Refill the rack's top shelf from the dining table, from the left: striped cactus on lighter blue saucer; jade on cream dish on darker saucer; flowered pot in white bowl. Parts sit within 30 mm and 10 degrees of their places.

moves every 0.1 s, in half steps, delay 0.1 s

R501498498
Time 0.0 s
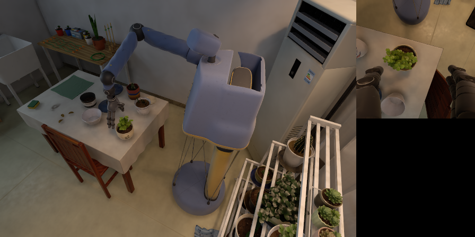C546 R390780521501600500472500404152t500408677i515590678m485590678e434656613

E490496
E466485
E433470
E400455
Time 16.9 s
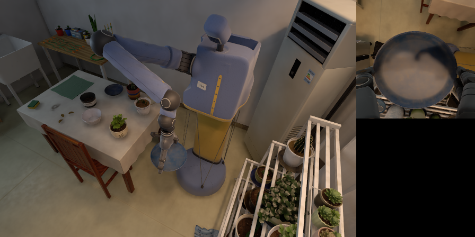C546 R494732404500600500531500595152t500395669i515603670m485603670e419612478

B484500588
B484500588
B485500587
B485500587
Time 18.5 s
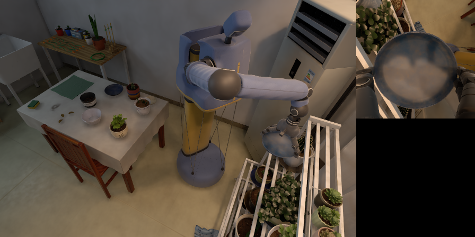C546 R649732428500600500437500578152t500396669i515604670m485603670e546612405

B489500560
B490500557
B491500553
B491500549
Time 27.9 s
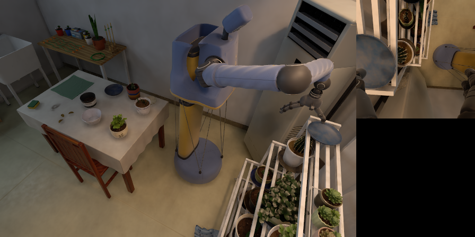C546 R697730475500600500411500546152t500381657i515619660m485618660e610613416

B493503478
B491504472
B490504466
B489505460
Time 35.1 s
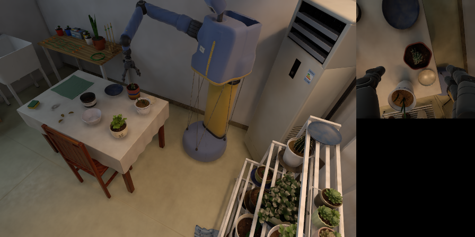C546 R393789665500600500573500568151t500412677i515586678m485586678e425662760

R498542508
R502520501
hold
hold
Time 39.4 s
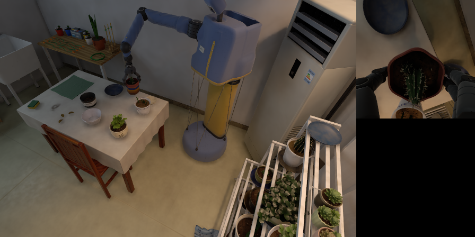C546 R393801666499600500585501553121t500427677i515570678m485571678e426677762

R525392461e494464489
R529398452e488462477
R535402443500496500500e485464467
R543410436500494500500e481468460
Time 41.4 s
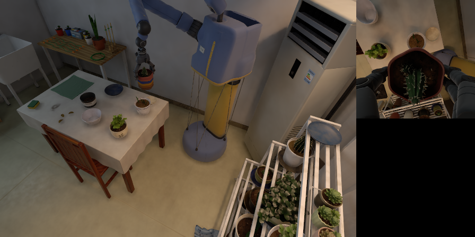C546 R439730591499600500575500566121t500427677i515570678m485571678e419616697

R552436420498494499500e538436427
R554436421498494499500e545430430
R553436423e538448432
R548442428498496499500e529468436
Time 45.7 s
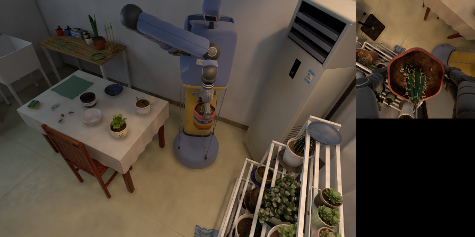C546 R546709464500600500491500600121t500427677i515570678m485571678e450595513

B527492587
B527492586
B526492584
B526492583
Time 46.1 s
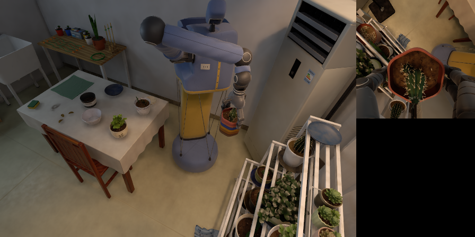C546 R585709454500600500466500594121t500427677i515570678m485571678e479595476

B525493582
B524493580
B524493577
B523493574
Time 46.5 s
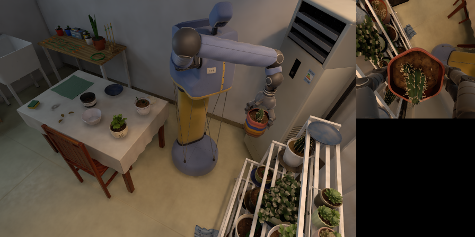C546 R622709454500600500444500583121t500427677i515570678m485571678e514595450

B522493571
B521494567
B519494563
B518494559
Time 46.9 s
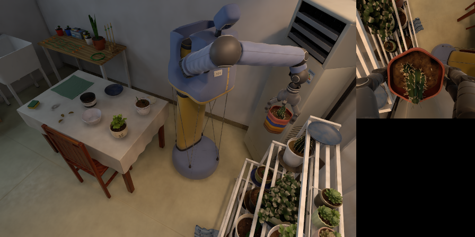C546 R654709461500600500427500569121t500427677i515570678m485571678e550595434

B517495555
Rt500531501i500471501 B515495550
B513495545
B512496540
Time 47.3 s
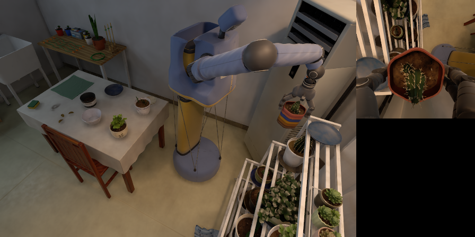C546 R678709471500600500417500556121t500427677i515570678m485571678e579595427

B511497534
B509497528
B507497523
B505498518
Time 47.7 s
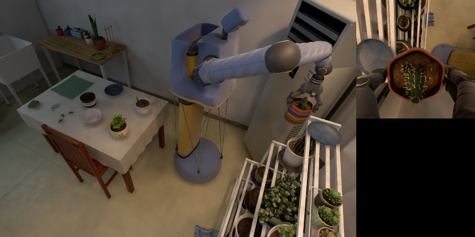C546 R692709480500600500411500546121t500427677i515570678m485571678e598595425

B503499512
hold
hold
hold
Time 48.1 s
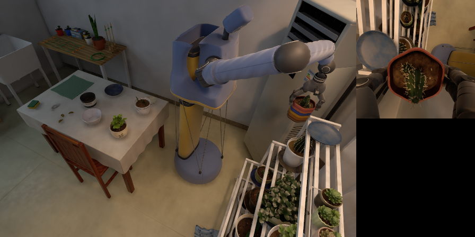C546 R696709483500600500410500543121t500427677i515570678m485571678e604595425

hold
hold
hold
hold
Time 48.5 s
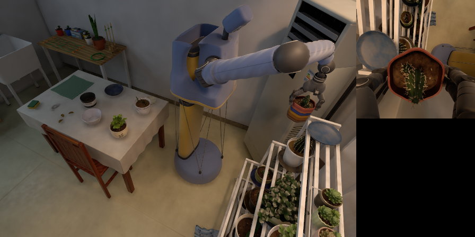C546 R696709483500600500410500543121t500427677i515570678m485571678e604595425

hold
R514492494
R535492481
R557494469
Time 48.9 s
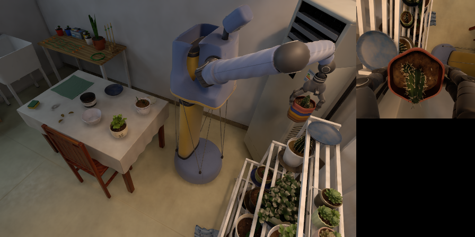C546 R697709482500600500410500543121t500427677i515570678m485571678e605596425

R571496460500502500500e537512513
R582496454e543512519
R586496450499502499500e547512523
R588494448e550514526
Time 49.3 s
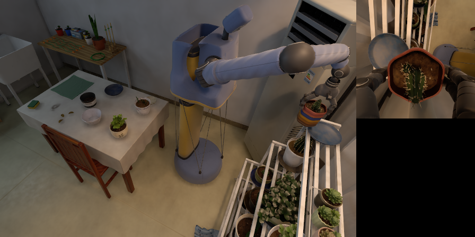C546 R712710473499600501410499544121t500427677i515570678m485571678e613598428

R585494448e554516527
R577498454497502497500e553520526
R564506462e549522521
R542522476e537526510
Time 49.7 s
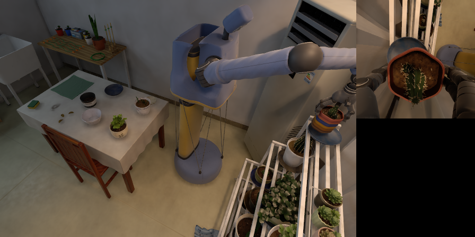C546 R730711462499600501411499545121t500427677i515570679m485571678e624601434

R521534490e527530498
R506532500e515526493
R500520503e511520494
R499512504e510516496
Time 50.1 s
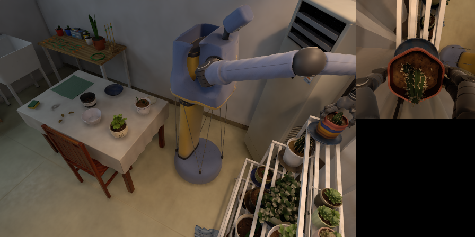C546 R737719458499600500411500545121t500426677i515569679m485571678e629606434

R499508504e508514497
R499502504e507510498
Re506506500
hold
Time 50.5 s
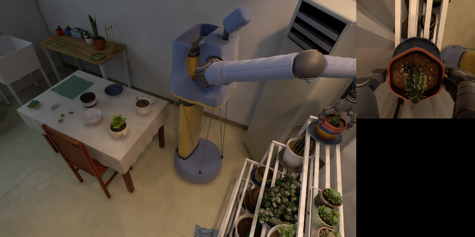C546 R737723458500600500411500545121t500427677i515569679m485571678e630608434

hold
R499500504t500524501i500478501m500476501
Rt500508501i500493501m500492501
Rt500499500i500501500m500501500
Rt500498500i500502500m500502500
Rt500498500i500503500m500503500
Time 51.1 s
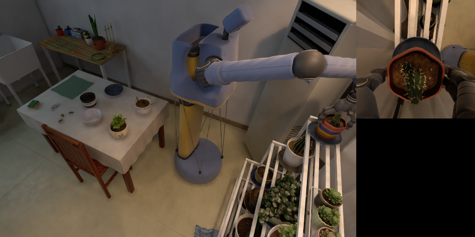C546 R736723458500600500411500545125t500424677i515571678m485573678e630609434

Rt500497500i500504500m500504500
Rt500490500i500513500m500512500
Rt500489500m500510500
Rt500493500i500508500
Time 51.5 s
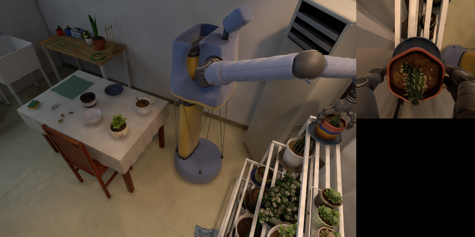C546 R736723458500600500411500545141t500417677i515580679m485581678e630609433

Rt500499500
hold
hold
R500494503
R500478503
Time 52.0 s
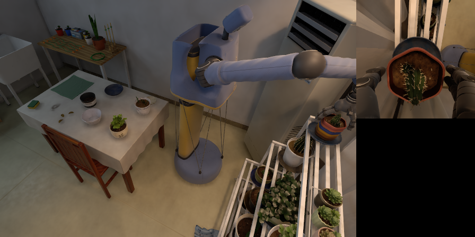C546 R736723458500600500411500545149t500414676i515585678m485585678e630609433

R499458504
R499436504
R497422503e492462526
R499408504
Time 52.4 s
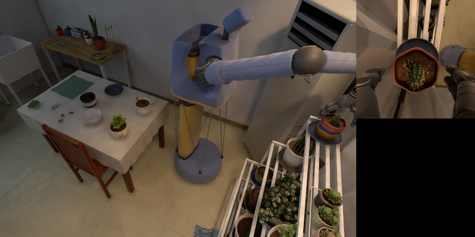C546 R736714458500600500411500545149t500414676i515585678m485585678e629605435

R493402507
R474412516e471444530
R450430530e454436525
R425454541e443454501
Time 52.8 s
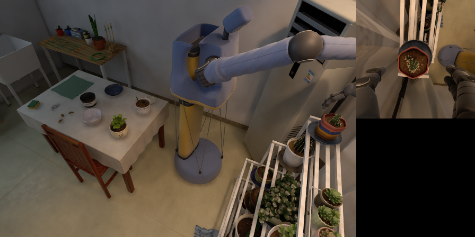C546 R733695460500600500411501545149t500414676i515585678m485585678e623593441

R411478547e440478476
R409490549e443490467
R413494547e447492469
R422494544e453494474
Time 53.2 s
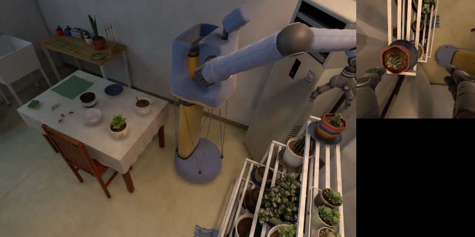C546 R714690469501600499411501545149t500414676i515585678m485585678e608585438

R433494541e460496478
R447494532e471498484
R464496524e481500488
R482498513
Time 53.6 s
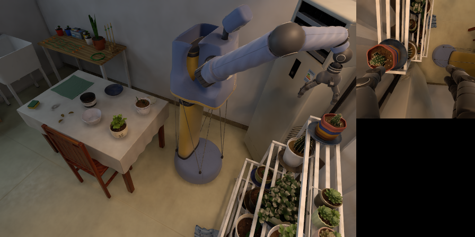C546 R701689476501600499411501545149t500414676i515585678m485585678e599583434

hold
hold
R499498504
hold
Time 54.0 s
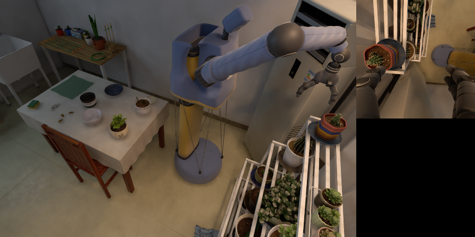C546 R700689476500600500411500545149t500414676i515585678m485585678e598583433

R497496506
R497496506
hold
hold
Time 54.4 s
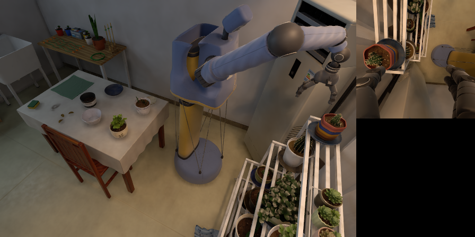C546 R699689477500600500411500545149t500414676i515585678m485585678e597583433

hold
B500500499
B499500496
B499500490
B498499485
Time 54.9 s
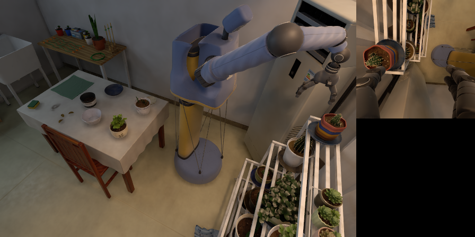C546 R699689476500600500411500546149t500414676i515585678m485585678e597583433

B497499480
B496499475
B495499470
B495499465
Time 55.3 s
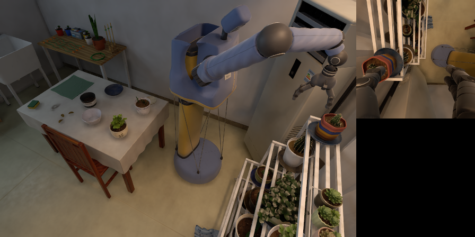C546 R690689467500600500414500552149t500414676i515585678m485585678e586583432

B494499460
B493499455
B493498451
B492498447
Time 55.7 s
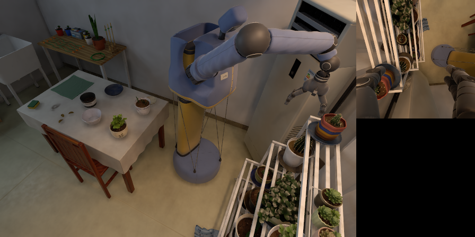C546 R673689454500600500421500562149t500414676i515585678m485585678e567583432

B491498443
B491498439
B491498435
B490498432
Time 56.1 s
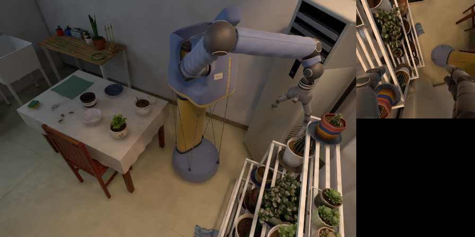C546 R645689439500600500433500575149t500414676i515585678m485585678e538583435

B489498429
B488498426
B488498423
B488498421
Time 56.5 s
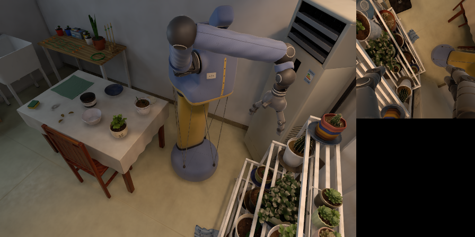C546 R609689428500600500451500587149t500414676i515585678m485585678e504583447

B488498419
B488498417
B487498415
B487497414
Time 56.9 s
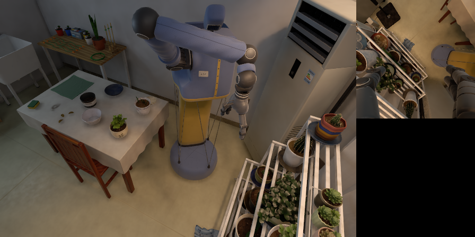C546 R566689424500600500474500597149t500414676i515585678m485585678e470583468

B487497413
B487498413
B486498413
B487498413
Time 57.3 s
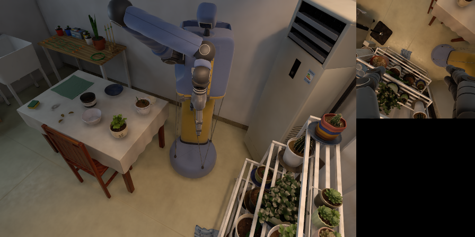C546 R520689433500600500500500600149t500414676i515585678m485585678e439583499

B487498413
B487497414
B487497415
B487498416
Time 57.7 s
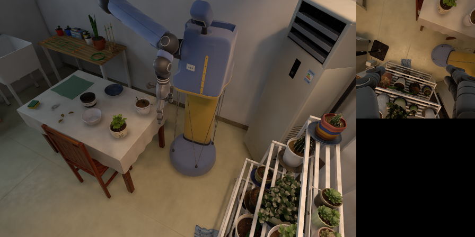C546 R479689452500600500526500597149t500414676i515585678m485585678e418583538

B487498418
B488498420
B489498422
B489498425
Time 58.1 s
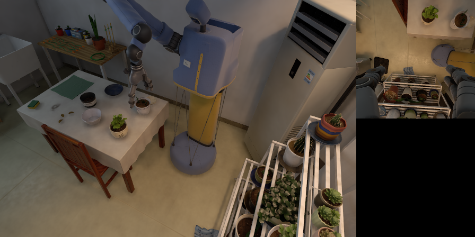C546 R446689480500600500548500587149t500414676i515585678m485585678e407583578

B489498428
B489498430
B490498433
B491498437
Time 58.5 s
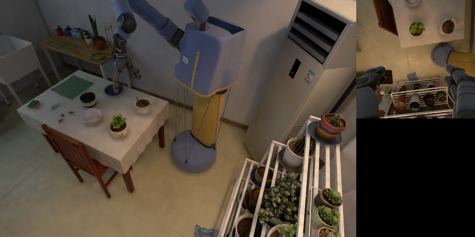C546 R423689510500600500566500575149t500414676i515585678m485585678e406583615

B491498441
B491498445
B492499450
B493499454
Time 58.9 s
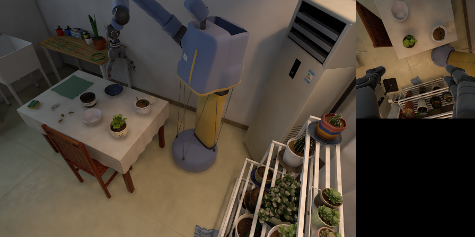C546 R410689538500600500578500562149t500414676i515585678m485585678e412583645

B494499458
B495499463
B495499468
B496499472
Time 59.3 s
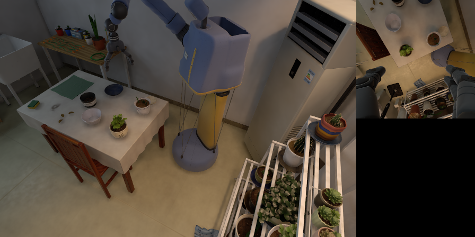C546 R404689558500600500585500553149t500414676i515585678m485585678e419583665

B497499477
B497499483
B498499488
B499500493
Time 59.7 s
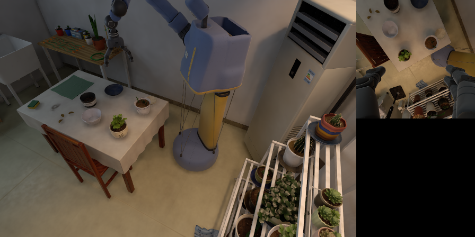C546 R401689569500600500588500547149t500414676i515585678m485585678e424583676

hold
hold
hold
hold
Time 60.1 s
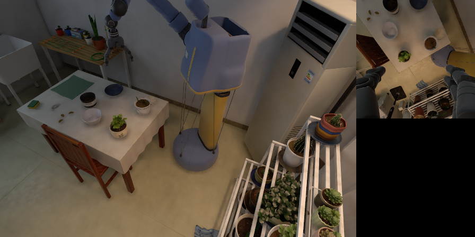C546 R401689570500600500589500546149t500414676i515585678m485585678e425583678

hold
R496512514t500494500i500507499m500506500
R488530527t500486495i500515494m500515495
R480548542t500479489i500522488m500522489
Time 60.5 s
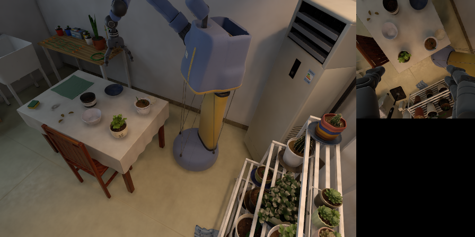C546 R400691572500600500589500546152t500410676i515588678m485588678e425583679

R474558553500498500500t500474482i500526484m500526484
R471566561t500480484i500521486m500521486e475538551
R469570564500498500500e477540551
R471572565i500506496e476544553
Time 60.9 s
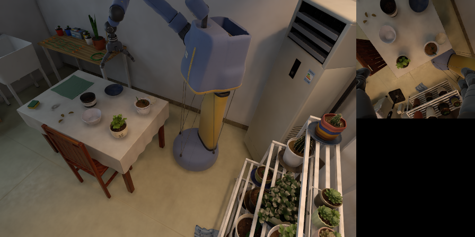C546 R393704584500600500588500547152t500384659i515615662m485615663e420591688

R469572564e476548553
R469572564500498502500e479548552
R468572566e481548552
R468574566e483548550
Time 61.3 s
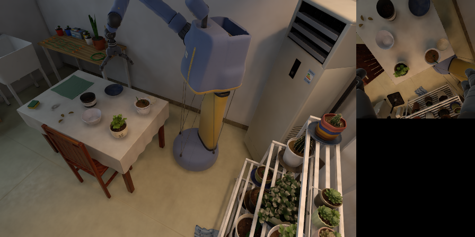C546 R386721599500600500587500549152t500381656i515619660m485618660e415600700

R468572566e485548548
R469572564500498500500e476570553
R466572566e473584561
R466574568e482574556
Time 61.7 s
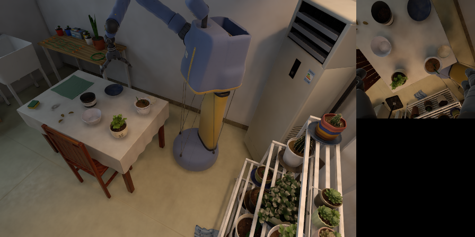C546 R378737613500600500587500550152t500381656i515619660m485618660e411611711

R466572566502498502500
R469570564e489570551
R469570564e488584557
R466574568500500502500e495574552
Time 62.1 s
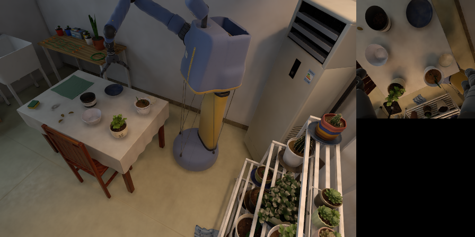C546 R370754628500600500586500551152t500381656i515619660m485618660e408626722

R466574566500498502500e500562544
R466572566e499576548
R466570566e501578549
R466572568e505560539
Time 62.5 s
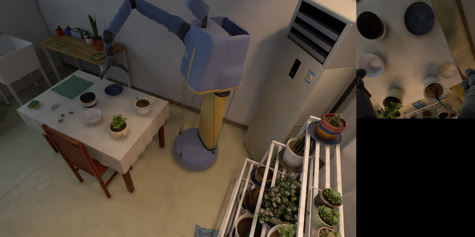C546 R362770643500600500586500552152t500381656i515619660m485618660e408641733

R467572564500498502500e505566537
R466570566e507572539
R466572568e507564533
R466572568e505548521
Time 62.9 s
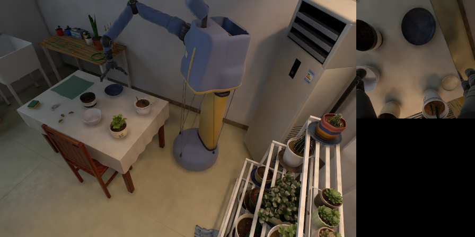C546 R354787658500600500585500553152t500381656i515619660m485618660e409655741

R466572566502498502500
R466570566
R467570564500498502500
R468572566
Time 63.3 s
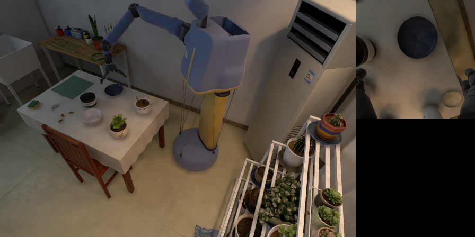C546 R346803673501600500584499554152t500381656i515619660m485618660e410664745

R469576564500498502500e496538499
R469578560
R472578553
R480576540e494562497
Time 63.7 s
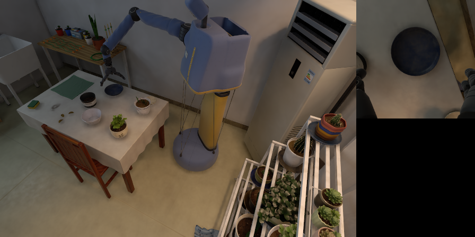C546 R339821687501600500584499555152t500381656i515619660m485618660e410672746

R486570526e498574500
R494556515e500568500
R499540504e502546498
R500516498e497522493
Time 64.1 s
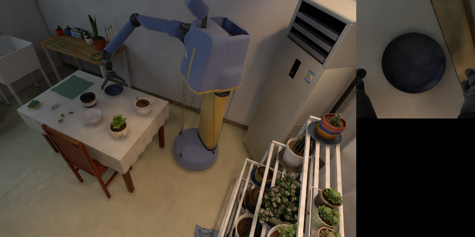C546 R336835692501600500584500555152t500381656i515619660m485618660e409685746

hold
hold
hold
hold
